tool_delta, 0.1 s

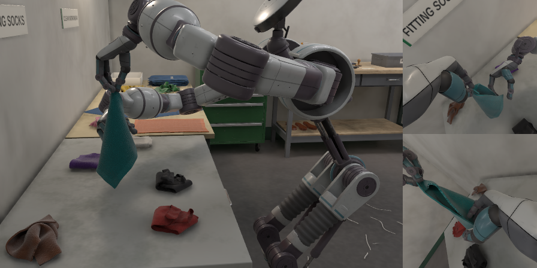R -265 406 1278, 77 27 -58, -64 21 -74, 40, tips 21 27 154, 30 88 155, 6 88 155. L -273 222 1203, 0 100 0, 99 0 -14, 0, tips 20 -54 151, 29 -70 155, 6 -63 151. Base. Camera 1394, 0 30 95, 100 -1 0

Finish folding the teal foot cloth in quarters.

R500499502500500500498t500502500i500499500m500499500 L500500500t505484493i500516493m500501499
